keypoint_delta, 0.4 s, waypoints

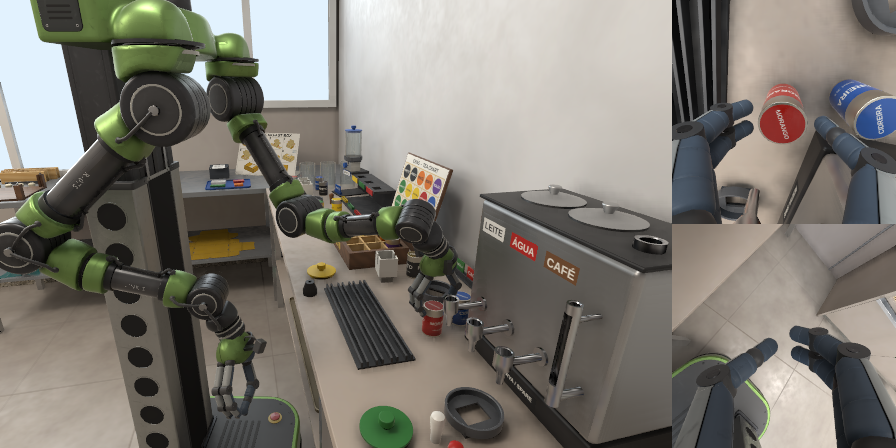R -197 618 618, 12 78 -61, -51 -48 -71, 12, tips 0 -15 146, 12 14 147, -12 14 147. L 238 503 821, 0 100 0, 93 0 36, 62, tips 0 40 146, 12 -39 146, -12 -39 146. Base. Camera 1358, 0 34 94, 100 0 0

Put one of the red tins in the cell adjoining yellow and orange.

R500500501498497496502501503t500500500i500499500m500500500 L501503500481500493518500507t500492499i500508500m500508500 B500500500
